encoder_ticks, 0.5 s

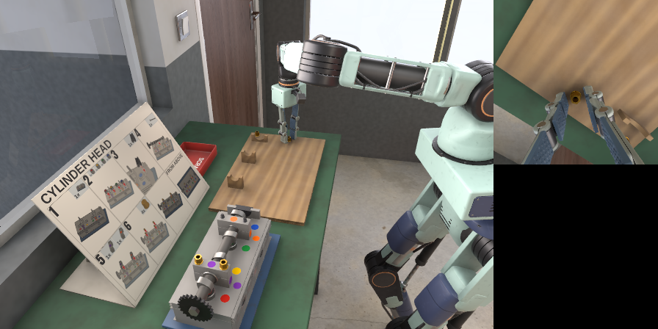R joints -4 76 -76 97 78 74 -36, 416 -352 35, 0 -1 -100, 81 58 0, 27. Torso joints 397. Base. Camera 532 778 688, 2 -83 -56, -100 1 -6
2005,2915,1182,3155,2930,2894,1641,27,397,0,0,2048

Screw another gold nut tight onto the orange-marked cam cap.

2005,2914,1183,3153,2929,2895,1639,1,397,0,0,2048
